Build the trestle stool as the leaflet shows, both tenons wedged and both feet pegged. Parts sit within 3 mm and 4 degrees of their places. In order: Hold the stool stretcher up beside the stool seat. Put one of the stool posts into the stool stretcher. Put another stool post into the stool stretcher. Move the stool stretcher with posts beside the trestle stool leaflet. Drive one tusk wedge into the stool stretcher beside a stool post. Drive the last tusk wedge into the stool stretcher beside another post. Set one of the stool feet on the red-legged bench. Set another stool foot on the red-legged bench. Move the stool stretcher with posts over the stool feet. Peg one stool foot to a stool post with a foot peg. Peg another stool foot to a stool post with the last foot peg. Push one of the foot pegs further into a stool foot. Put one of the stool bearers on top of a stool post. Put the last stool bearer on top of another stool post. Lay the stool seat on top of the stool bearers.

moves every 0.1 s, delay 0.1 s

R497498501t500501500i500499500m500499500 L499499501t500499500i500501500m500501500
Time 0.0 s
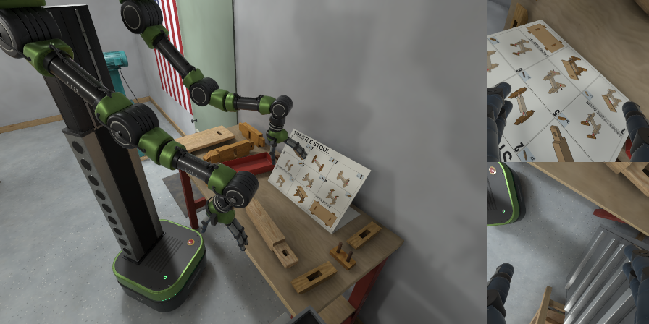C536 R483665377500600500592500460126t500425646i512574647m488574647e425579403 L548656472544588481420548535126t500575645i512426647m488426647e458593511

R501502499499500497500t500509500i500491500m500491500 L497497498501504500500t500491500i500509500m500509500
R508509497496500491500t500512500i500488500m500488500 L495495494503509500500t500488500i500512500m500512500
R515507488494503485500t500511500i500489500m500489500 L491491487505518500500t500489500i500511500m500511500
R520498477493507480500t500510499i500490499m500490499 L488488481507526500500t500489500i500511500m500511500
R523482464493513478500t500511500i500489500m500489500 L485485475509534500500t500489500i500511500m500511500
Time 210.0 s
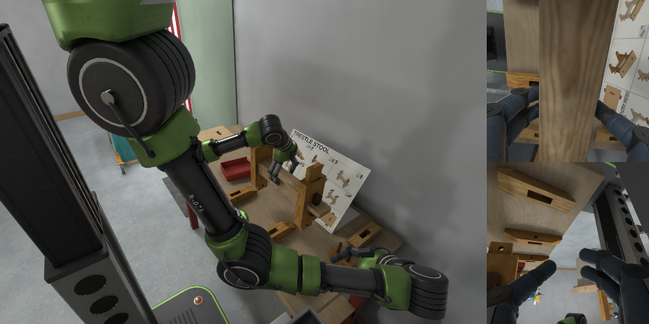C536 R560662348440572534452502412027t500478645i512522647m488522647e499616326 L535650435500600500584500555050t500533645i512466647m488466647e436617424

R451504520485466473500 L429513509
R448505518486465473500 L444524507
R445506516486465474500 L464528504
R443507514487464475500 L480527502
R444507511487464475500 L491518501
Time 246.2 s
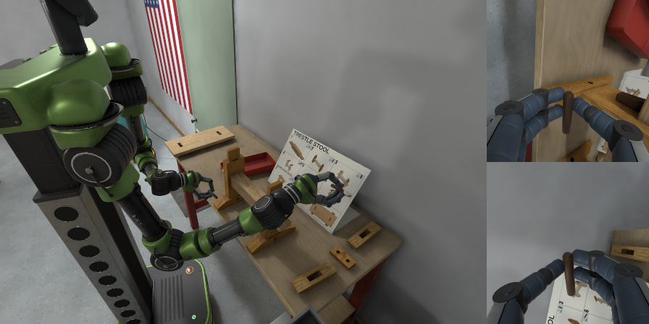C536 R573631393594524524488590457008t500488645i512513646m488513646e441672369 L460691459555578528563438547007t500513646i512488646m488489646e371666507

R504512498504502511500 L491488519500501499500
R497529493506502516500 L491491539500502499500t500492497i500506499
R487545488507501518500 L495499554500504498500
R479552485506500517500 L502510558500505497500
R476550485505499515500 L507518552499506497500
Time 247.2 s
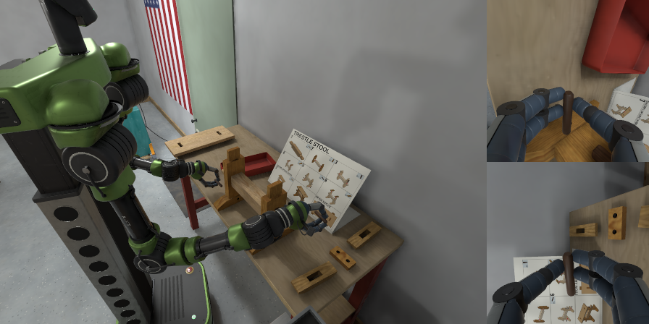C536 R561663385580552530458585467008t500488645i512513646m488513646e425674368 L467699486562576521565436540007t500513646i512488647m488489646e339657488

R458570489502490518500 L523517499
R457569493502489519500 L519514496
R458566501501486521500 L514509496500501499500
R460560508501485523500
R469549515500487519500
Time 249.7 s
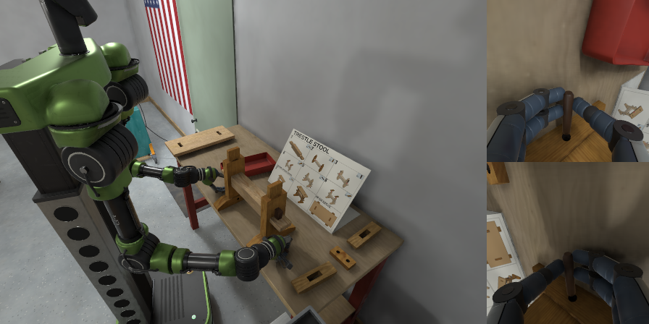C536 R538705393544575549437565456008t500488645i512513646m488513646e417674369 L478706484563575520566435538007t500513646i512489647m488489646e348663486

L505500492
L504500492
L505499492
L505499493
L503499495
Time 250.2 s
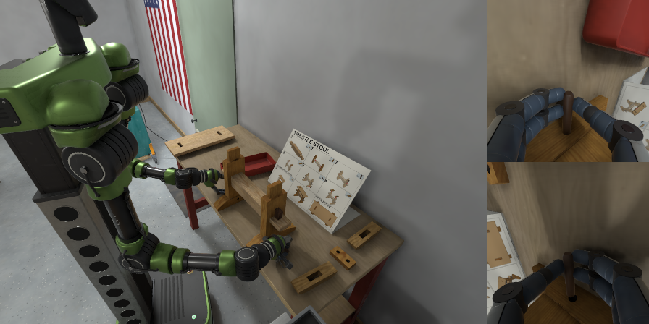C536 R538705393544575549437565456008t500488645i512513646m488513646e417674369 L480706481563575520566435538007t500513646i512489646m488489646e352664488

hold
L500500498
hold
hold
hold
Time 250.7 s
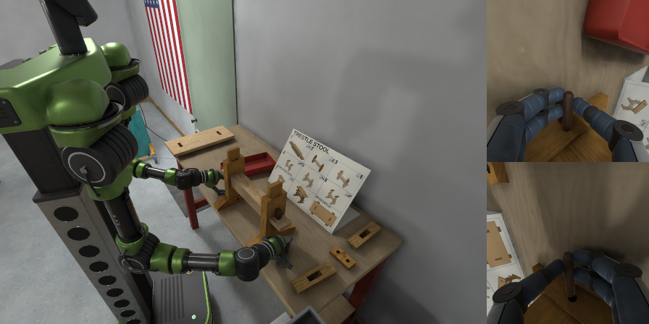C536 R538705393544575549437565456008t500488645i512513646m488513646e417674369 L480706480563575520566435538007t500513646i512489646m488489646e352664488

L502500497
L504500494
L505500492501499500500
Rt500507498i500494498 L505500491
hold
L502500496
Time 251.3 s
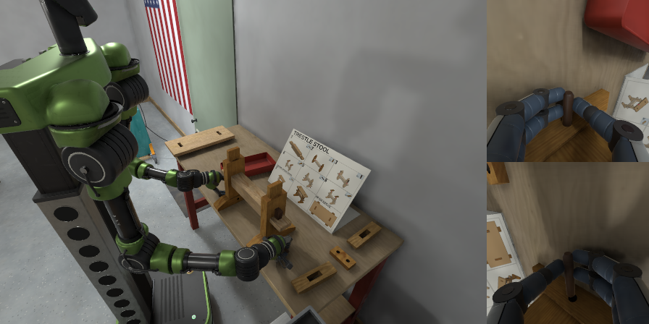C536 R538705393544575549437565456008t500488645i512513646m488512646e417674369 L482706477562575521566435538007t500513646i512489646m488489646e355665489

hold
hold
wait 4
L500500501
hold
hold
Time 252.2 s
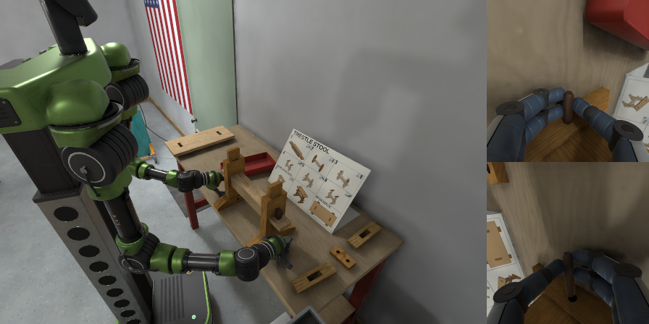C536 R538705393544575549437565456008t500488646i512513646m488512646e417674369 L482706477562575521566435538007t500513646i512489646m488489646e356666489

hold
Lt500494497i500505498m500505498
Rm500494498 Lt500498499i500502499m500502499
Lt500501500i500499500m500499500
Lt500502500i500498500m500498500
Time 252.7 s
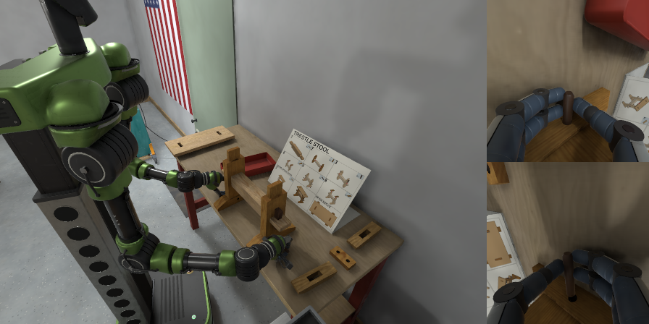C536 R538705393544575549437565456008t500488646i512513646m488513646e417674369 L482706477562575521566435538009t500514646i512488646m488488646e356666489

Lt500503500i500496500m500497500
Lt500504500m500497500
Lt500503500i500497500
Li500497500
Li500497500
Li500496501
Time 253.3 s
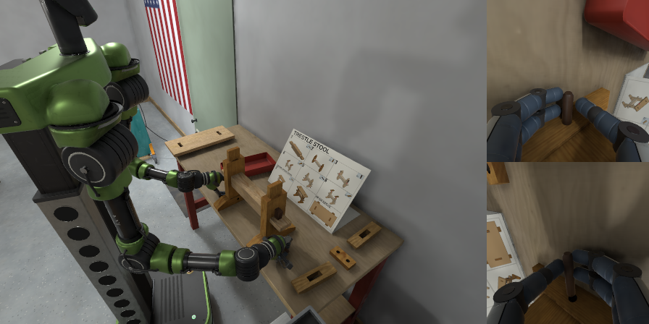C536 R538705393544575549437565456008t500488646i512513646m488513646e417674369 L482706477562575521566435538016t500518646i512485646m488485646e356666489

hold
Li500496501
Li500496501
hold
Li500495501
L498500501
L493500508
L487500517
L482501524
L481501525
L485501519
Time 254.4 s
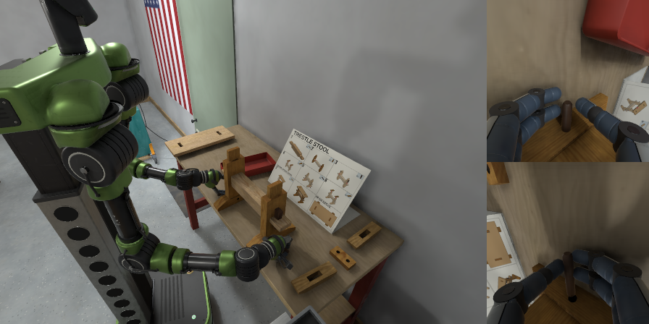C536 R538705393544575549437565456008t500488646i512513646m488513646e417674369 L479706482562575521566435538017t500518646i512484646m488485646e350663487

Li500495502
R500500500
hold
hold
hold
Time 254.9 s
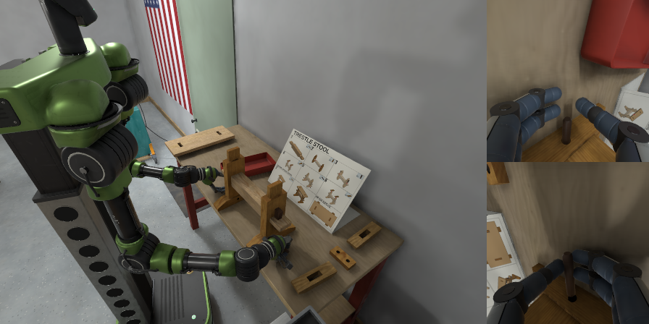C536 R538705393544575549437565456008t500488646i512513646m488513646e417674369 L476706485562575521566435538017t500518646i512484646m488485646e347662485

L501497504504500495500t500495500i500503501m500504500
L502494505507500491500i500504500
L503494504507500491500t500495500i500505500m500504500
Rm500495499 L502495501t500495500i500506499m500505500
L502497498t500495500i500506500
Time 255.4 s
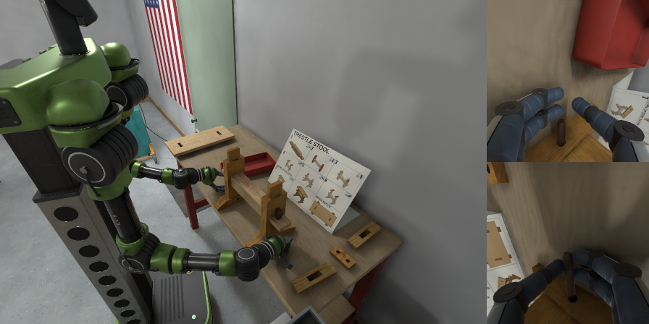C536 R538705393544575549437565456008t500488646i512513646m488513646e417674369 L477705487567569525561428534008t500513646i512488647m488488646e346662486

L502499496t500495500i500505500m500505500
L503500494t500495500i500505500m500505500
L505500493t500498500i500502500m500502500
L506500492t500493497i500506498m500505498
L506499491t500484491i500513494m500512494
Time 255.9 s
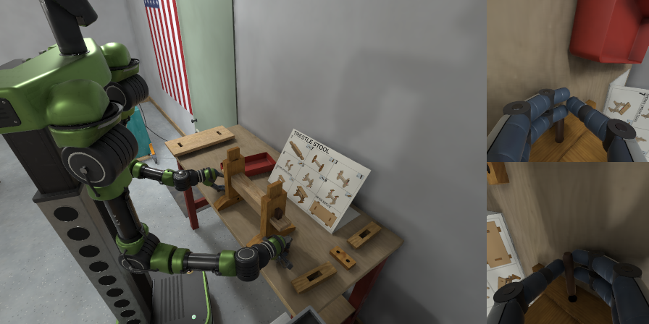C536 R538705393544575549437565456008t500488646i512513646m488513646e417674369 L479704485569568526560427533000t500506645i512494647m488494646e349663488

L506499491t500476485i500520489m500519490
L506499490i500518490m500517491
L506500490t500486492i500512494m500511494
L505500490t500494497i500506498m500505498
L504500492t500500501i500501500m500501500
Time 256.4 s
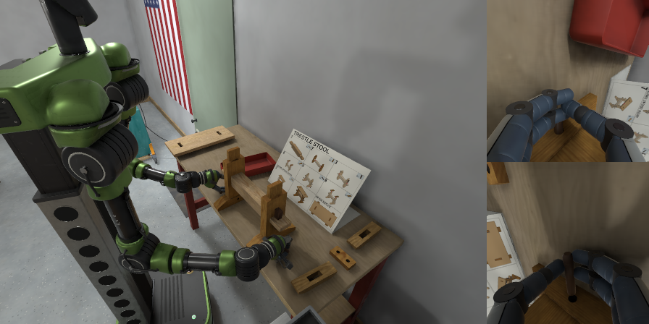C536 R538705393544575549437565456008t500488646i512513646m488513646e417674369 L481704481569568526560427533000t500501642i512498645m488497645e352664489

L503500495t500503501i500498500m500498501
Li500499500m500498501
hold
hold
hold
